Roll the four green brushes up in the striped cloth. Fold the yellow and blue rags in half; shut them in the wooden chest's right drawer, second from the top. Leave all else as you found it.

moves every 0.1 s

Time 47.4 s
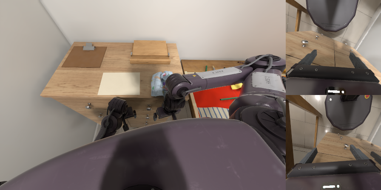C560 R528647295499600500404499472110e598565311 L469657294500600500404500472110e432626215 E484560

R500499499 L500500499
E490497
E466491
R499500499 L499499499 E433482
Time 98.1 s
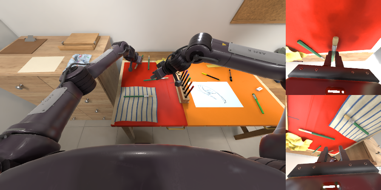C556 R513608358463582543424500435036e604545292 L487631420522576561406500534011e435569311 E500556

L494485474499506500500
L492487469500509500500
L493490464500511499500
L493493460500514499500
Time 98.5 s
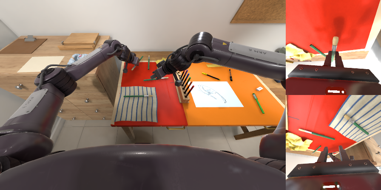C556 R513608358463582543424500435036e605545292 L484625407530576557411500546011e416569308 E500556

L493495457500516500500
L493496456499517500500
L494496456499517500500e470498483
L495497456500517500500e473498483
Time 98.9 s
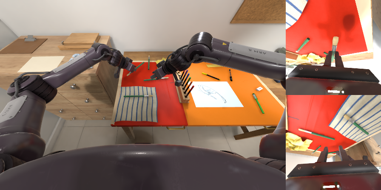C556 R513608358463582543424500435036e605545293 L481623388542577548425500566011e400570300 E500556

L496497456500517500500e475499482
L497498458500517499500e479498484
L499499459499517499500
L501500460499517500500
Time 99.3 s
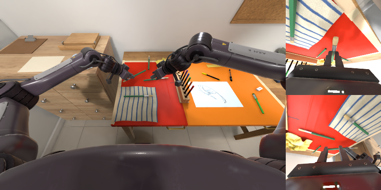C556 R513608358463582543424500435036e605545293 L479623369553577536444500583011e390569292 E500556

L503500461500517500500
L504501462500517500500
L505502463500516500500
L505503463500516500500
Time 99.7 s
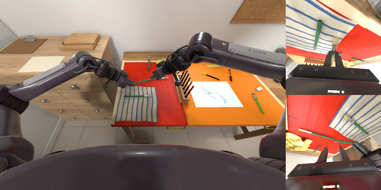C556 R513608358463582543424500435036e605545293 L481623353560577522467500594011e385569286 E500556

L505503463499516500500
L505503466499515500500
L504504469500514500500
L503506475500511499500e498498498
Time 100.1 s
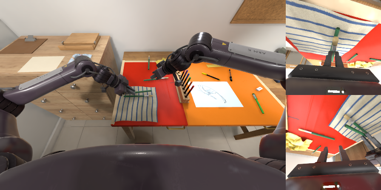C556 R513608358463582543424500435036e605545293 L483625338564577507489500599011e383569284 E500556

L502509481500508500500
L502509487500506500500
L501508492
L500507497500501500500
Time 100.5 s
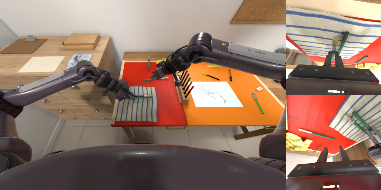C556 R513608358463582543424500435036e605545293 L484629332564577501498500600011e382569283 E500556

L500505499
L501502499
hold
L500499499
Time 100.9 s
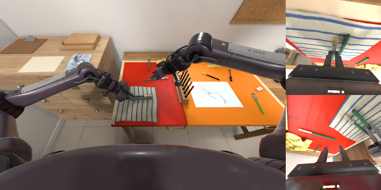C556 R513608358463582543424500435036e605545293 L484631332564577500499500600011e382570283 E500556

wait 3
L501499500
hold
L501499499
hold
hold
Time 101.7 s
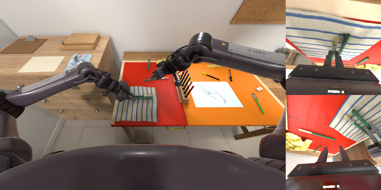C556 R513608358463582543424500435036e605545293 L484631332564577501499500600011e382570283 E500556

L500501499
L500503500
L500505500
L500505500
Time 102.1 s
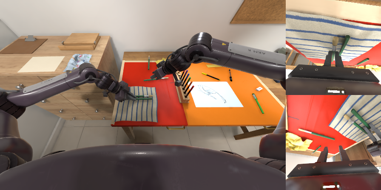C556 R513608358463582543424500435036e605545293 L484633332564577500499500600011e383571283 E500556

L500505500
L500504499
hold
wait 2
L500499499500500500506
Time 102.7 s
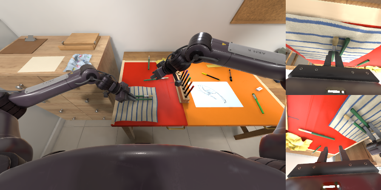C556 R513608358463582543424500435036e605545293 L484634332564577501499500600011e383571284 E500556

hold
hold
hold
hold
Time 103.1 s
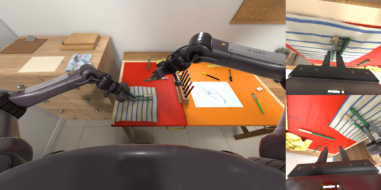C556 R513608358463582543424500435036e605545293 L484634332564577500499500600017e383571283 E500556

hold
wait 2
R500500504501502500500 L500498499
R499502509501505500500 L499496499
R499504514501507500500 L499493500
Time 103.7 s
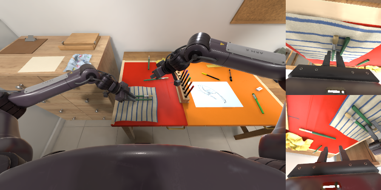C556 R513609360465582545421500438036e603545294 L484633332564577500499500600017e383571283 E500556

R498505519502509501500 L499491500
R498507525502512501500 L499488499501500500500
R498508530502514501500 L498486499
R498508533502515501500e477504517 L496486500500500501500
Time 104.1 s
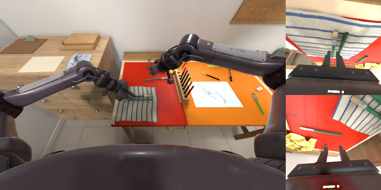C556 R512612371472580553412501453036e597547300 L483629332564577501499500600017e382569283 E500556

R498509534502515501500e475503516 L495487501500499501517
R498509536503514501500e473506517 L494487502500498502500
R498509537502513500500e470506515 L492487503500498503500
R498509538502513500500e466506517 L490487504500497503500
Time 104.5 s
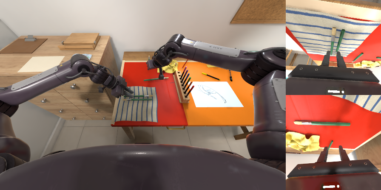C556 R511616388484579560404501473036e585549307 L480622334562579503496499600028e381566283 E500556

R497510539502513500500e463510514 L489488503500497503500
R497510540502512500500e460511514 L489487504500497504500
R497510539501512501500e456510512 L489488504499496504500
R498510535501511501500e456511509 L490489504500496503500
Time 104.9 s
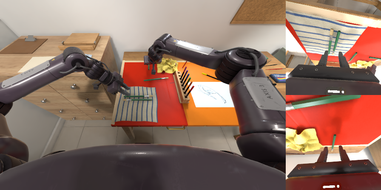C556 R510622406495578563400500492036e568553312 L475618336557582505491500600034e380563282 E500556

R498511530501509500500e455511506 L492491503500497503500
R499512524501507500500 L494492502
R499512518502505500500 L496494501500499502500
R501514511501503500500
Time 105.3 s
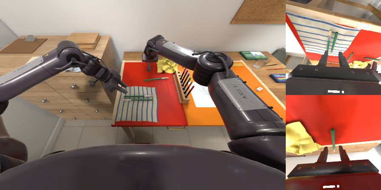C556 R509627418503577564400501504036e552558314 L472615337554584507487500599034e380561282 E500556

R501513506 L501498500
R501512503
R501509501
R501507500
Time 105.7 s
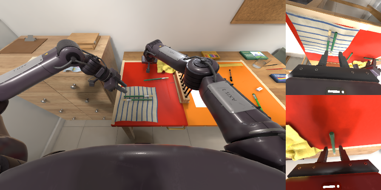C556 R509633420503577564400501505036e545562313 L472614337554584507487499599034e380561282 E500556

R501504500
R502502499
hold
R501499497
